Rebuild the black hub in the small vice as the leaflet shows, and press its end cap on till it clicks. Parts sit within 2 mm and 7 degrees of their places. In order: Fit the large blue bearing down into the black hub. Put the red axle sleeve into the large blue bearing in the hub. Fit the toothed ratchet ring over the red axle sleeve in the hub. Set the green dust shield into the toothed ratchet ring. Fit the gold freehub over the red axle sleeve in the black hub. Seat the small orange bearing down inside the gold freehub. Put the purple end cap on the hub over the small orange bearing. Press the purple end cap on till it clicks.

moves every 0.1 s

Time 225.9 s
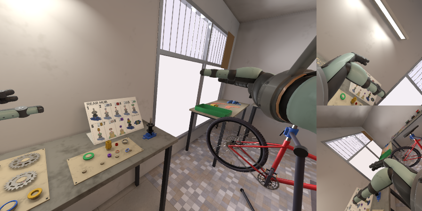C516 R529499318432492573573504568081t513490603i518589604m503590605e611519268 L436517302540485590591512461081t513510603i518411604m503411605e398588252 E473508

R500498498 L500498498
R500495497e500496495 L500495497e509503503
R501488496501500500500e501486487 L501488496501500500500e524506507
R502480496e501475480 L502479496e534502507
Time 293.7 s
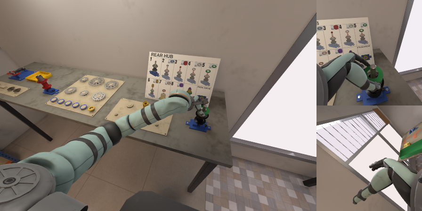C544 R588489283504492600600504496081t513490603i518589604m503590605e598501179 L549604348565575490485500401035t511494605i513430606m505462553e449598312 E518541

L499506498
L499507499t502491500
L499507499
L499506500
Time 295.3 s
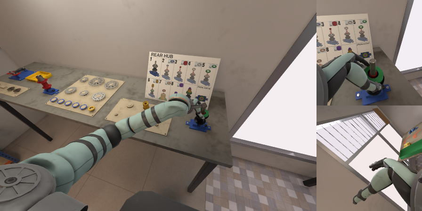C544 R588489283504492600600504496081t513490603i518589604m503590605e598501179 L549608347565575490485500401039t513496605i513427606m505462553e448600310 E518541

L499495499t500507500i500492500m500501504
Lt500506500m500500505e499497503
Li500495500m500500505
Lm500500505
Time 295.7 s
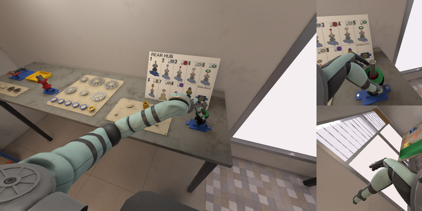C544 R588489283504492600600504496081t513490603i518589604m503590605e598501179 L549607347565575490485500401049t512502605i513419606m505463558e448599311 E518541

L498497499t500498500i500502500m500501505
L495494500t500496500i500504500
L491490501
L482487504t500497500i500503500
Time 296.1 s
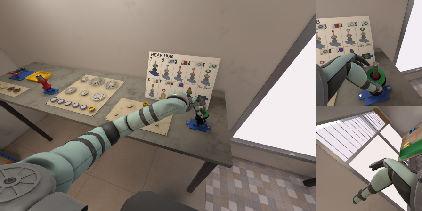C544 R588489283504492600600504496081t513490603i518589604m503590605e598501179 L546604348565575490485500401043t513499605i513423606m505464562e447598312 E518541

L472487507500498500500t500497500i500503500
L463494512500496500500t500497500i500503500
L458501516500494500500t500497500i500503500
L454505518500493500500t500497500
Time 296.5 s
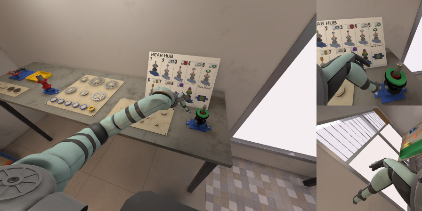C544 R588489283504492600600504496081t513490603i518589604m503590605e599501179 L530603354566575495492500400038t513496605i513427606m505464562e435598311 E518541

L452507519500492500500t500497500i500503500
L452508520500493500500t500500499i500501500e463497492
L452508520500494501500t500498500i500502500
L452507520500495501500t501491500i501509500m500500498
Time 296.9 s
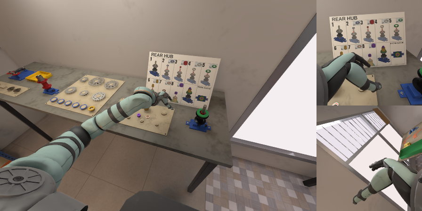C544 R588489283504492600600504496081t513490603i518589604m503590605e599501179 L509607363565576501502500400035t513494604i513429606m505464562e419598307 E518541

L452507520500494501500t500499500i500499500m500500501
L452508520500493500500t500502500m500500501
L453508519500493500500m500500501
L457509517500494501500
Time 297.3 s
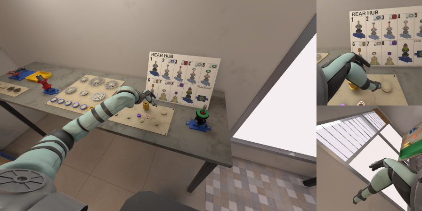C544 R588489283504492600600504496081t513490603i518589604m503590605e599501179 L488611372565576507512500401035t513493605i513428606m505464562e406595302 E518541

L462511515500494501500
L470511512500496500500
L478511509500497500500
L486509505
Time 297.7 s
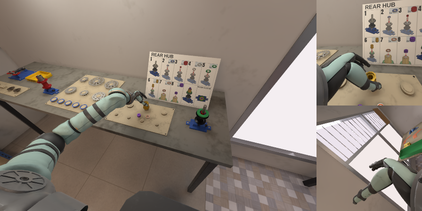C544 R588489283504492600600504496081t513490603i518589604m503590605e599501179 L476617378564576511517499401036t513494605i513428606m505464562e400594298 E518541

L492506502
hold
hold
hold
hold
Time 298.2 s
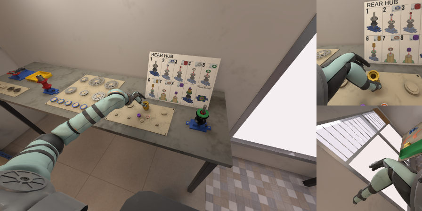C544 R588489283504492600600504496081t513490603i518589604m503590605e599501179 L475618378564576511517500402036t513494605i513428606m505464562e399595297 E518541

hold
L501499499
hold
L501498499
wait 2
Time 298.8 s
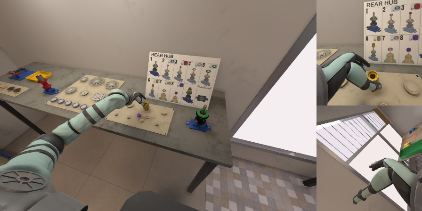C544 R588489283504492600600504496081t513490603i518589604m503590605e599501179 L475618378564576511517500402036t513494605i513428606m505464562e400595297 E518541

L500503499t500497500i500501500
L500507500t500495500i500503500
L500508500
L500506499i500504500
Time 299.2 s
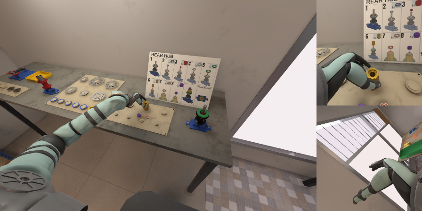C544 R588489283504492600600504496081t513490603i518589604m503590605e599501179 L475621378564576511517500402030t513490605i513430606m505464562e400596297 E518541

L500504499t500498500i500501500
L500502499t500493499i500506499m500500499
Lt500499500i500502500m500499500
L500499499t500501500i500501500m500500501
Li500498500m500500501
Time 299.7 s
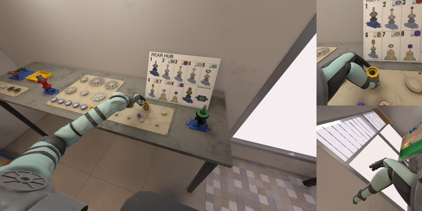C544 R588489283504492600600504496081t513490603i518589604m503590605e599501179 L475623378564576511517500402027t513488604i513433605m505463563e401597296 E518541

hold
Lt500497500i500503500
Lt500495500i500505500
L499498499t500495500i500505500
Lt500495500i500505500
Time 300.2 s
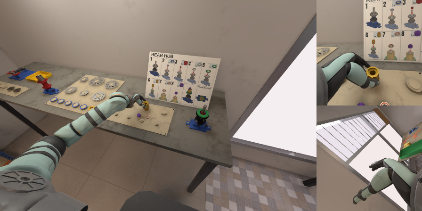C544 R588489283504492600600504496081t513490603i518589604m503590605e599501179 L475623378564576511517500402021t513484605i513437605m505463563e401597296 E518541

Lt500496500i500505500
Lt500496500i500505500
Lt500499500i500501500
Lt501493499i501507499m500500498
Lt501487497i502513497m500500497
Lt501484496i502516496
Lm500500497
Lt501483496i501517495
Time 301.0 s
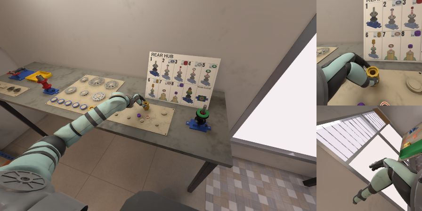C544 R588489283504492600600504496081t513490603i518589604m503590605e599501179 L475623378564576511517500402016t513481604i513441606m505463560e401597296 E518541

Lm500500497
hold
hold
L500494499m500500497
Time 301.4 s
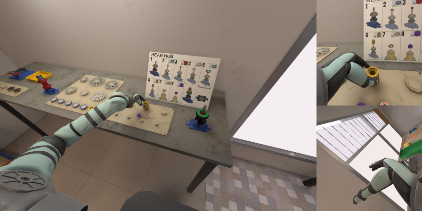C544 R588489283504492600600504496081t513490603i518589604m503590605e599501179 L475622378564576511517500402016t513481605i512441605m505463557e401597296 E518541

L501488498
L504479497
L509472495500501500500m500499498
L521471490500503500500
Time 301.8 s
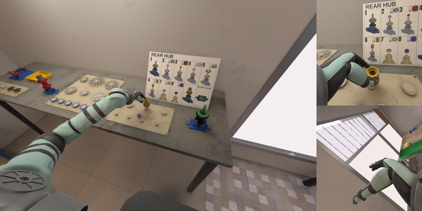C544 R588489283504492600600504496081t513490603i518589604m503590605e599501179 L477615377564576511517500401016t513481605i512441605m505463554e400594298 E518541

L532474486500504500500
L539475483500505500500
L543475482500506500500
L544475481500507500500
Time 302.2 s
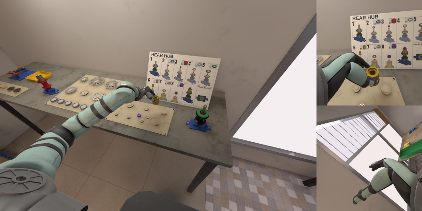C544 R588489283504492600600504496081t513490603i518589604m503590605e599501179 L494604371564576506510500400017t513481605i512441605m505462553e408593305 E518541

L544475481500507500500
L544475481500508500500
L543475481500508499500
L543475481500507499500
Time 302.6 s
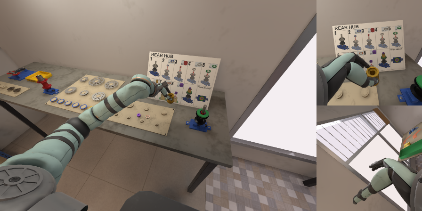C544 R588489283504492600600504496081t513490603i518589604m503590605e599501179 L513594363564576499498500400017t513481605i512441605m505462553e421590313 E518541

L544475481500507500500
L544477480500507500500
L543479481500506499500
L541485481500505499500
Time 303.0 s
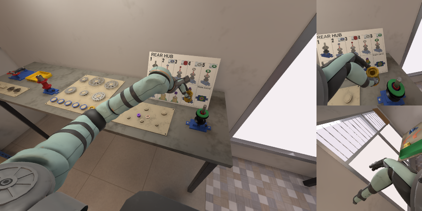C544 R588489283504492600600504496081t513490603i518589604m503590605e598501179 L532585354564576492489500401017t513481605i512441605m505462553e437586319 E518541

L538492483500504500500
L531498486
L523502488500501499500
L514504492500501499500
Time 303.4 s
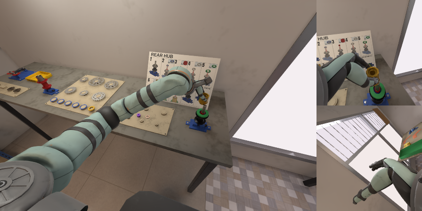C544 R588489283504492600600504496081t513490603i518589604m503590605e598501179 L547584348564576490485499401017t513481605i512441605m505462553e449585320 E518541

L507504496
hold
L499499499
hold
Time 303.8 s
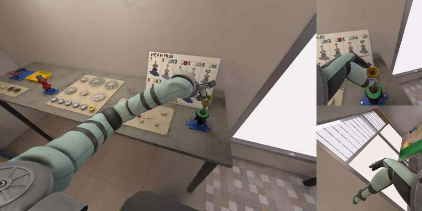C544 R588489283504492600600504496081t513490603i518589604m503590605e598501179 L549586347564576489484499401017t513481605i512441605m505462553e451585319 E518541

hold
hold
Lt500483495i503517495
L497498499
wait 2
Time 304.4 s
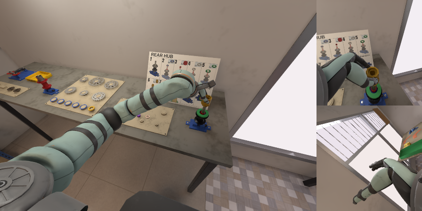C544 R588489283504492600600504496081t513490603i518589604m503590605e598501179 L549586347564576489484499401016t511481604i513441605m505462553e450586319 E518541

hold
L500499500
L500501500
L500503499
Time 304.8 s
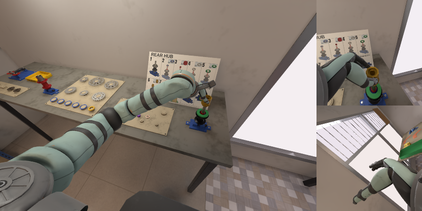C544 R588489283504492600600504496081t513490603i518589604m503590605e598501179 L549586348564576489484499401016t511481604i513441605m505462553e450586319 E518541

L499505499
L498507499
L498508499
L499510499t503483496
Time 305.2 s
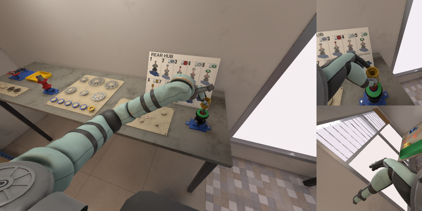C544 R588489283504492600600504496081t513490603i518589604m503590605e598501179 L549590347564576489484499401016t511481604i513441605m505462553e450588318 E518541

L499512499e497504498
L499514500
L499513500
L499511500
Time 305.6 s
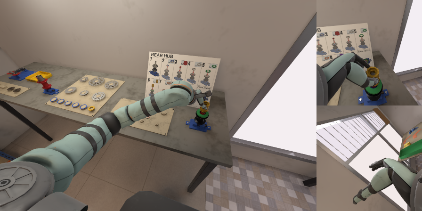C544 R588489283504492600600504496081t513490603i518589604m503590605e598501179 L549596347564576489484499401017t512481604i513442605m505462553e449590317 E518541

L499510500
L499508499
L499506499
L499504500
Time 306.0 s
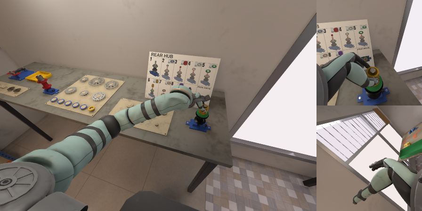C544 R588489283504492600600504496081t513490603i518589604m503590605e598501179 L549600347564576489484499401017t512481604i513442605m505462553e448592316 E518541

L499502500
hold
hold
hold
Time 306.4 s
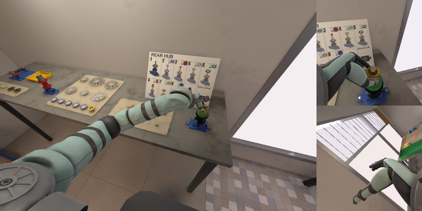C544 R588489283504492600600504496081t513490603i518589604m503590605e599501179 L549601348564576489484500401017t513482605i513442605m505462553e448593316 E518541

Lt501484496i502513497
Lt500493500i501502501m500500501
Lt499507502i499486502m500501504
Lt499520501i499473500m500502506
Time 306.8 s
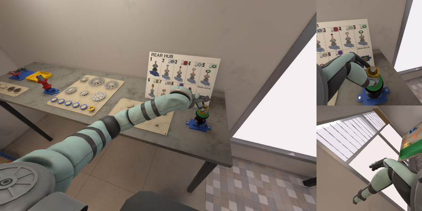C544 R588489283504492600600504496081t513490603i518589604m503590605e599501179 L549601348564576489484499401020t513483605i513439607m505463554e448593316 E518541

Lt500524499i500474498m500500506
Lt500520497i500482496m500500505
L498498498t500512497m500500504
hold
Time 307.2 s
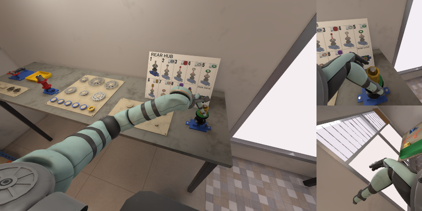C544 R588489283504492600600504496081t513490603i518589604m503590605e598501179 L549601347564576489484499401055t513507604i513415605m505464561e448593315 E518541

hold
hold
Lt500501500
hold
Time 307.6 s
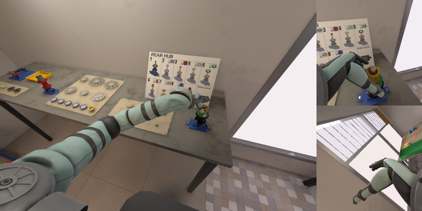C544 R588489283504492600600504496081t513490603i518589604m503590605e598501179 L549601348564576489484499401059t512510603i513415605m505464562e448593315 E518541

hold
hold
L496494500t500495501i500505499
L491490501t500491500i500511492
L483488502500499501500t500488495i500512490
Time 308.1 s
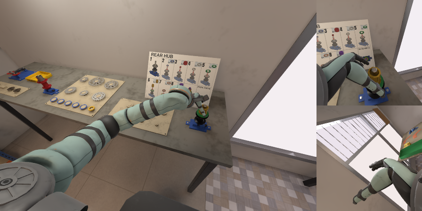C544 R588489283504492600600504496081t513490603i518589604m503590605e598501179 L547599348564576489484499401052t512507604i513421604m505464562e446592316 E518541

L474490504500498502500t500490494i500511487
L467500505500497502500i501510492
L463511507501496504500t500499493i500503496
L458518508501494505500i500502499
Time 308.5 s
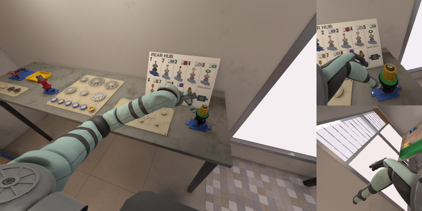C544 R588489283504492600600504496081t513490603i518589604m503590605e598501179 L534600351561579493489500401031t513493604i513434592m505464562e436593315 E518541

L455520509501493506500t499500488i500502500e465503492
L454521509500494506500t500493492
L454521509500495505500t500499500
L454521509500495504500t500499500i500503499m500500498
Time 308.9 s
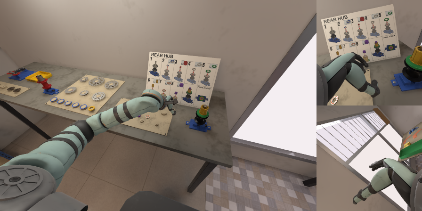C544 R588489283504492600600504496081t513490603i518589604m503590605e599501179 L514610355555583499498500400027t513489593i513436592m505464562e421594310 E518541

L454521509500495504500t500498498i500501500m500499500
L454521509500494505500t500499496i500499500
L456522509500494506500t500499497i500499500m500500501
L460521508500495506500t500498499
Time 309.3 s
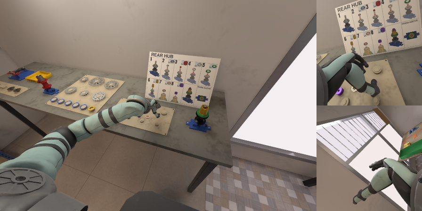C544 R588489283504492600600504496081t513490603i518589604m503590605e599501179 L494620359549587503506500400027t513489591i513436591m505463562e407594303 E518541

L465520507500495505500t500497500i500503500m500500499
L472518506500496503500t500498500i500500501m499500500e485497491
L479515504500497502500i500501500m500500499
L487510502t501499500i500498500m500500501
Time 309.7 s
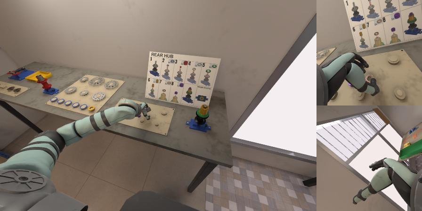C544 R588489283504492600600504496081t513490603i518589604m503590605e599501179 L481628362544589506512500401024t513486591i513437592m505463562e400593299 E518541

L493506500500499501500
L497502499i500499500
L499499499
hold
hold
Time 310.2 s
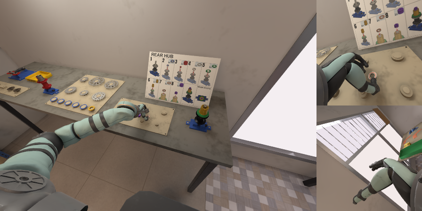C544 R588489283504492600600504496081t513490603i518589604m503590605e599501179 L479630363543590506513500401023t514485591i514436591m505463563e399593298 E518541

hold
hold
L501498499
hold
hold
L500499499
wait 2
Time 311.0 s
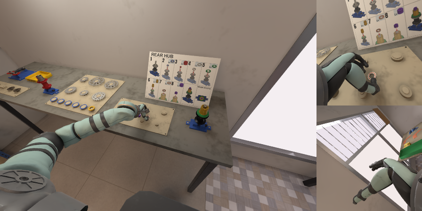C544 R588489283504492600600504496081t513490603i518589604m503590605e599501179 L480630363543590506513500401023t514485591i514436591m505463563e400594298 E518541

L500503499t500499500i500501500
L500507499t500498499i500503499m500500498
L499508499t500499500i500501500m500500499
L499507499t499498500i500502500m500500498
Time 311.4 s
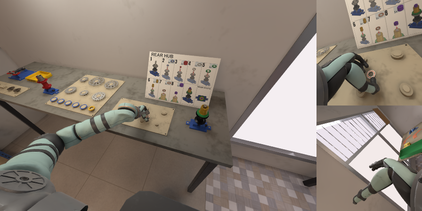C544 R588489283504492600600504496081t513490603i518589604m503590605e599501179 L480633363543590506513500401021t514484590i514438591m505463562e400595297 E518541

L500504500t499500500m500500501
L500502500t500499500i500502500m500500499
L500500499i500499500m500500501
hold
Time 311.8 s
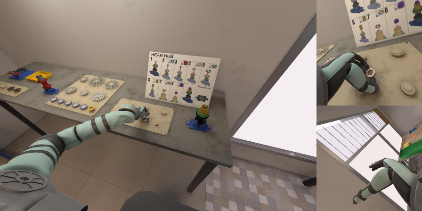C544 R588489283504492600600504496081t513490603i518589604m503590605e599501179 L480635363543590506513500401020t514483590i514438591m505463561e400596297 E518541

Lt500501500
hold
Lt500498500i500503500
L500499499t501495500i501505500
L500500499
L500500499i500505500
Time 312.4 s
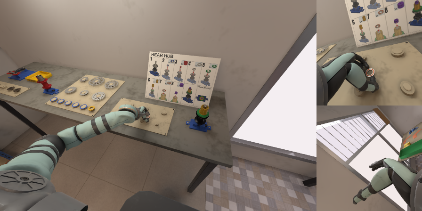C544 R588489283504492600600504496081t513490603i518589604m503590605e599501179 L480635363544590506513500401015t514480590i514442591m505463562e400596297 E518541

L500500499i500505500
hold
Lt500497500i501505500
Lt499500500i500501500
Lt499499500m500500498
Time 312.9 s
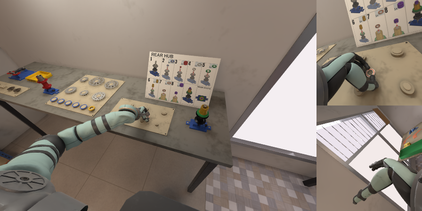C544 R588489283504492600600504496081t513490603i518589604m503590605e599501179 L480635363544590506513500401012t515479590i515446591m505463562e400596297 E518541

Lm500500497
Lt499498500i500503500
Lm500500497
hold
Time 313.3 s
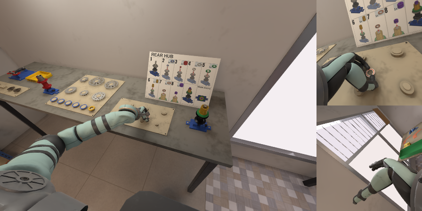C544 R588489283504492600600504496081t513490603i518589604m503590605e599501179 L480635363544590506513500401011t515478591i515446592m505463558e400596297 E518541

L500499500
L500498500
L500497499
L500496499
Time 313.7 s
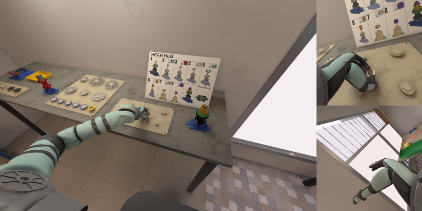C544 R588489283504492600600504496081t513490603i518589604m503590605e599501179 L480635363543590506513500401011t514478591i514446592m505463558e400596297 E518541

L500495499
L500492499
L500488499
L503480499500501500500
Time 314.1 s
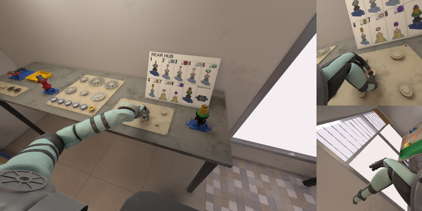C544 R588489283504492600600504496081t513490603i518589604m503590605e599501179 L480631363544590506513500401011t514478591i514446592m505463557e400595297 E518541

L508473497500502500500
L518472495500503500500
L529473493500504500500
L537474491500506500500e524495521
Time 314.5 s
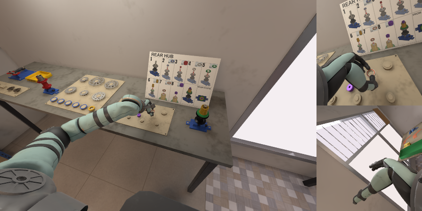C544 R588489283504492600600504496081t513490603i518589604m503590605e599501179 L490620361544590503508500400011t514478591i514446592m505463557e404592303 E518541

L542474490500507500500
L543473490500507500500t501498499i501503498
L543472490500507500500
L543473490500508500500
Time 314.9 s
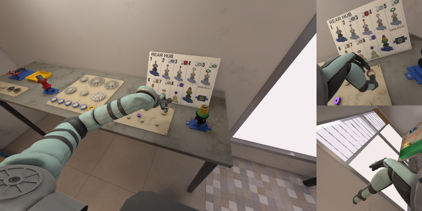C544 R588489283504492600600504496081t513490603i518589604m503590605e598501179 L509609356543590499497500400011t515478591i515446592m505463557e417590312 E518541

L542474490500508500500
L542473490500508499500
L542474490500508499500
L543476490500507500500
